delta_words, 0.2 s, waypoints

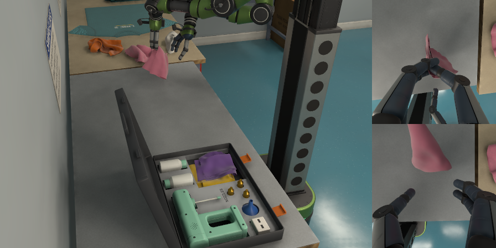R -42 746 1754, -43 90 -9, -34 -6 94, 76, tips 0 -47 145, 12 46 147, -12 46 147. L -151 689 1698, -9 100 -3, 4 4 100, 0, tips 0 -1 142, 12 2 146, -12 -12 145. Base. Camera 884, 0 56 83, 100 0 0

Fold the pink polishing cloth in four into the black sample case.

R left 2 down 1 away 1 open 15t500492500i500508500m500508500 L right 0t500481487i500518489m500512495 B500500500
